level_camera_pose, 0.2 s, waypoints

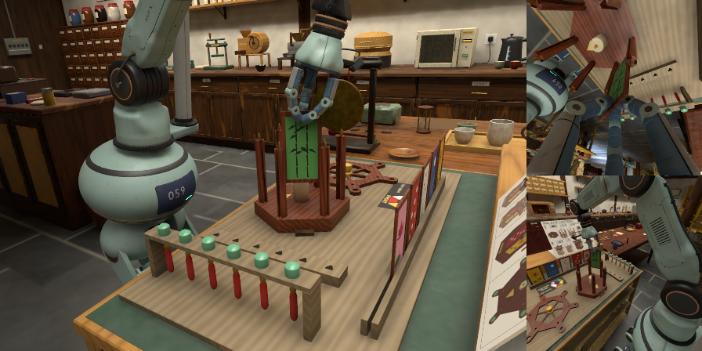R 66 150 707, -32 95 1, -4 0 -100, 1, tips 0 -11 147, 6 5 146, -5 4 146. Base. Camera 1212, -2 36 93, 100 6 0
R516537427468595501496500400001t500500500i500500500m500500500 B500500500

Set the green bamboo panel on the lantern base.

R516547427469595501496500400000t500512494i487492492m512491492
